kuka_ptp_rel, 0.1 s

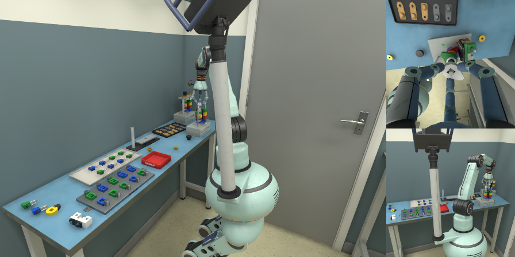R joints 55 25 77 9 72 71, 327 -440 217, 2 0 -100, -62 -78 -1, 30, tips 0 -22 145, 20 12 146, -21 11 146. Torso joints 244. Base. Camera -291 897 597, 41 -84 -36, -89 -45 3

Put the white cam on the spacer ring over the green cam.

PTP_REL {A1 -0.07, A2 0.23, A3 0.69, A4 0.04, A5 -0.92, A6 -0.08}
GRIP(15.6)
